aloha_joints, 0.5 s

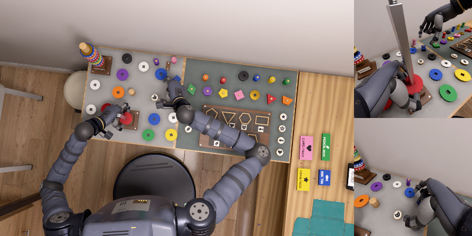R joints 52 52 -67 116 35 -59 91, 550 -137 121, 11 47 -88, 97 -24 -1, 45, tips 14 6 121, 15 88 123, 6 43 74, -10 40 66, -22 39 60. L joints 19 27 -31 117 48 -71 29, 448 35 84, -21 -44 -87, -91 42 0, 33, tips 16 -14 111, 15 -79 110, 6 -45 62, -10 -42 56, -22 -42 51. Torso joints 728. Base. Camera 333 -174 1458, 7 -1 -100, -9 -100 0
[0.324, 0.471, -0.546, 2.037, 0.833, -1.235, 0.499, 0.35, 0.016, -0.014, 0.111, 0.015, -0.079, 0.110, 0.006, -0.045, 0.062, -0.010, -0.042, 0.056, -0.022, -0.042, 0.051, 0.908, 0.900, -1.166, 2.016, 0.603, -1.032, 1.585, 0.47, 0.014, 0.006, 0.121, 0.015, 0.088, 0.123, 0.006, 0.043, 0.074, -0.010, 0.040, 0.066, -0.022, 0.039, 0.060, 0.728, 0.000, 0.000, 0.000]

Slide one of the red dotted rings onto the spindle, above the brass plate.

[0.329, 0.483, -0.534, 2.032, 0.850, -1.233, 0.489, 0.20, 0.016, -0.015, 0.111, 0.015, -0.078, 0.111, 0.006, -0.045, 0.062, -0.010, -0.042, 0.056, -0.021, -0.041, 0.052, 0.908, 0.899, -1.166, 2.017, 0.603, -1.032, 1.586, 0.47, 0.013, 0.006, 0.122, 0.015, 0.088, 0.123, 0.006, 0.044, 0.074, -0.010, 0.040, 0.066, -0.021, 0.039, 0.060, 0.728, 0.000, 0.000, 0.000]
